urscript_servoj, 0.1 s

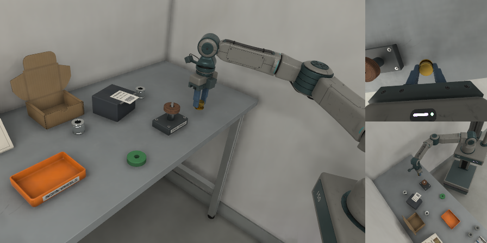R joints 69 86 93 68 -88 95 -151, 578 -379 60, -1 0 -100, -48 -88 0, 34. Torso joints 525. Camera 484 562 575, 13 -83 -54, -97 -23 12
servoj([1.2021, 1.5014, 1.6306, 1.1948, -1.5272, 1.6609, -2.6439])
rq_move(175)
set_torso([0.525])

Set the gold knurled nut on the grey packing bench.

servoj([1.2055, 1.5442, 1.6092, 1.2092, -1.5622, 1.6262, -2.6212])
rq_move(254)
